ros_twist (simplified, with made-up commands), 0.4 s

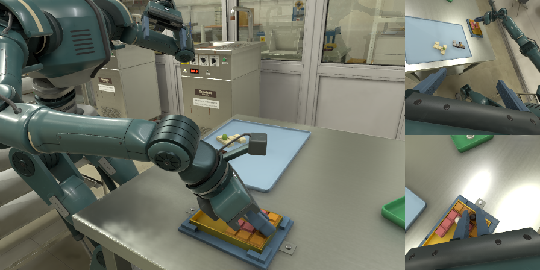R 652 -402 42, 57 28 -78, 45 -89 1, 15. L 319 74 288, 27 -68 -68, -70 -62 34, 110. Base. Camera 671 -794 366, -26 88 -39, 96 26 -5

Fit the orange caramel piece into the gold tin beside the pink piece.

right_twist: {linear: {x: -0.001, y: 0.000, z: 0.002}, angular: {x: 0.00, y: -0.01, z: 0.00}}
right_gripper: {position: 0.030}
left_twist: {linear: {x: 0.000, y: 0.000, z: 0.000}, angular: {x: 0.00, y: 0.00, z: 0.00}}
left_gripper: {position: 0.110}
cmd_vel: {linear: {x: 0.000, y: 0.000}, angular: {z: 0.000}}
